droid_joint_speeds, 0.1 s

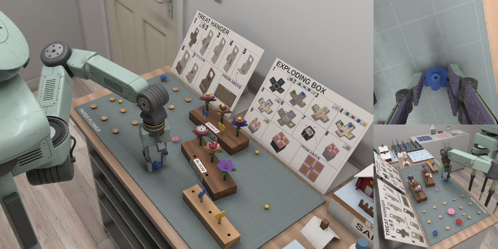R joints -66 105 75 138 69 89 33, 528 -33 30, 0 0 -100, -96 29 0, 34. Torso joints 614. Base. Camera 78 -826 955, 44 62 -65, 82 -57 1

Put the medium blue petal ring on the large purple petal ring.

[0.00, 0.00, 0.00, 0.00, 0.00, 0.00, 0.00, 0.73, 0.000, 0.000, 0.000, 0.00]
